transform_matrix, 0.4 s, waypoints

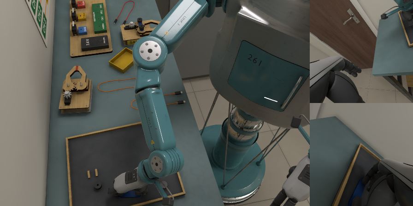R 601 -143 7, 1 0 -100, 65 -76 1, 20, tips 17 22 106, 17 70 107, 6 43 75. L 393 194 150, 0 0 -100, -100 0 0, 96, tips 15 12 123, 21 -106 124, 4 -106 125. Base. Camera 742 66 814, -46 -36 -81, -62 79 0
right matrix: 0.757 0.654 0.010 0.601 0.654 -0.757 -0.004 -0.143 0.005 0.010 -1.000 0.007; gripper: 0.020; thumb: 0.017 0.022 0.106; index: 0.017 0.070 0.107; middle: 0.006 0.043 0.075
left matrix: 0.000 -1.000 0.000 0.393 -1.000 0.000 -0.001 0.194 0.001 0.000 -1.000 0.150; gripper: 0.096; thumb: 0.015 0.012 0.123; index: 0.021 -0.106 0.124; middle: 0.004 -0.106 0.125
base: 0.000 0.000 0.000

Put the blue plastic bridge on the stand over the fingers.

right matrix: 0.757 0.653 0.005 0.582 0.653 -0.757 -0.004 -0.166 0.001 0.006 -1.000 0.005; index: 0.016 0.072 0.109
left matrix: 0.000 -1.000 0.000 0.393 -1.000 0.000 0.000 0.194 0.000 0.000 -1.000 0.150
